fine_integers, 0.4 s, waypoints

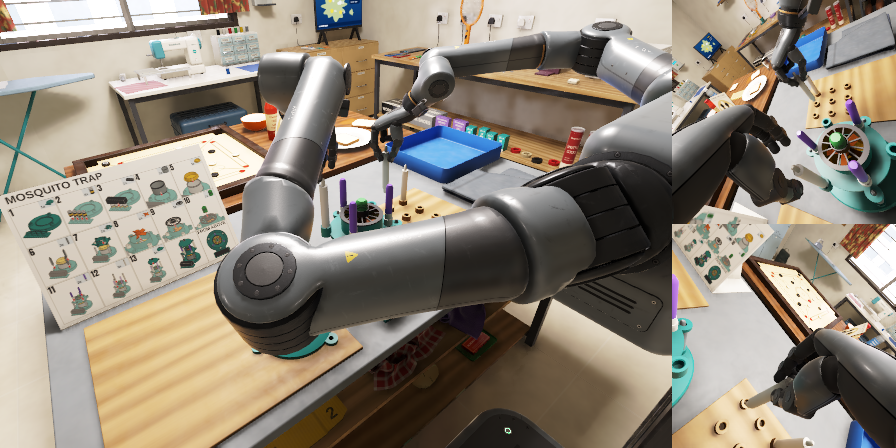R 619 -46 216, 1 0 -100, 92 39 1, 9, tips 17 34 123, 24 57 124, 6 61 124, -13 41 61. L 542 203 286, 0 0 -100, -63 78 0, 47, tips 16 -15 124, 26 -79 125, 6 -79 124, -15 -79 121. Base. Camera -22 574 598, 68 -48 -55, -60 -80 -4
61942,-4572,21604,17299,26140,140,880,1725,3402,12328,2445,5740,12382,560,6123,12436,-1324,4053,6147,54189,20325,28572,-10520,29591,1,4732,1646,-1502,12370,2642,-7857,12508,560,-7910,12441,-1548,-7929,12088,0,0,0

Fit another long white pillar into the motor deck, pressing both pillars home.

57574,2657,25882,16427,26637,260,0,1822,4311,12023,2442,5327,12247,560,5615,12224,-1328,4154,5772,54189,20334,28557,-10518,29586,-4,4783,1648,-1544,12371,2640,-7780,12507,560,-7960,12438,-1536,-7890,12092,-11,1,4
